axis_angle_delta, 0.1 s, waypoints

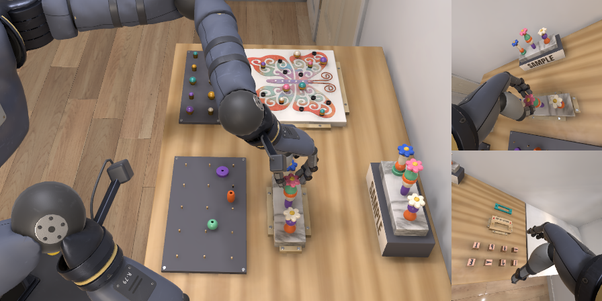R 587 -186 243, 0 0 -100, 100 0 0, 96, tips 15 -12 123, 21 106 124, 4 106 125, -13 107 122, -28 104 102. L 626 232 102, 0 0 -100, -68 -73 0, 24, tips 15 -27 125, 24 -65 126, 7 -66 125, -10 -40 60, -21 -39 54. Camera 782 -426 890, -28 62 -73, 91 41 0

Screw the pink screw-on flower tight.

right position: 0.0 0.1 0.0; rotation: -0.84 -0.55 -0.06 0.1
left position: 0.0 0.1 0.1; rotation: -0.01 0.00 -1.00 28.3; gripper: 0.9; thumb: 0.1 -1.4 -0.4; index: -0.1 0.8 -0.2; middle: 0.0 0.6 -0.2; ring: 0.0 -0.1 -0.2; little: 0.0 -0.1 -0.1
